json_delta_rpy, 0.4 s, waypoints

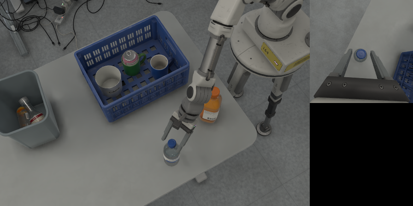R 614 214 214, 51 18 -84, 34 -94 0, 58. Camera 820 557 1439, -17 -38 -91, -88 48 -4

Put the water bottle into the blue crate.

{"arm": {"position": {"x": 0.1, "y": -0.3, "z": -0.5}, "rotation": {"roll": 0.0, "pitch": 0.0, "yaw": -0.1}, "grip": 0.22}}
